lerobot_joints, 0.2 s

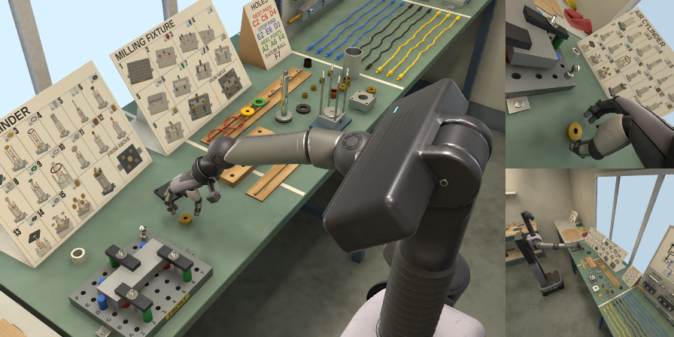R joints 99 46 59 66 -67 -35 -11, 644 -246 883, 0 0 -100, 92 38 0, 40, tips 13 13 105, 20 65 105, 5 65 105, -8 34 56. Torso joints 753. Base. Camera -36 446 1819, 44 -62 -65, -82 -57 -1
{"j1.pos": 99.4, "j2.pos": 45.9, "j3.pos": 59.4, "j4.pos": 66.2, "j5.pos": -67.0, "j6.pos": -34.6, "j7.pos": -10.9, "grip.pos": 49, "thumb_x.pos": 12.7, "thumb_y.pos": 12.8, "thumb_z.pos": 104.8, "index_x.pos": 20.0, "index_y.pos": 65.4, "index_z.pos": 105.3, "middle_x.pos": 5.0, "middle_y.pos": 65.2, "middle_z.pos": 105.3, "ring_x.pos": -8.5, "ring_y.pos": 33.8, "ring_z.pos": 55.7, "t1.pos": 753.0, "forward.pos": 0.0, "left.pos": 0.0, "turn_left.pos": 0.0}

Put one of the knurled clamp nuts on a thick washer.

{"j1.pos": 96.6, "j2.pos": 45.1, "j3.pos": 59.3, "j4.pos": 64.7, "j5.pos": -66.2, "j6.pos": -32.2, "j7.pos": -12.2, "grip.pos": 50, "thumb_x.pos": 12.8, "thumb_y.pos": 12.9, "thumb_z.pos": 104.9, "index_x.pos": 20.0, "index_y.pos": 66.0, "index_z.pos": 105.3, "middle_x.pos": 5.0, "middle_y.pos": 65.8, "middle_z.pos": 105.4, "ring_x.pos": -8.5, "ring_y.pos": 33.8, "ring_z.pos": 55.0, "t1.pos": 753.0, "forward.pos": -0.1, "left.pos": 0.1, "turn_left.pos": 0.0}
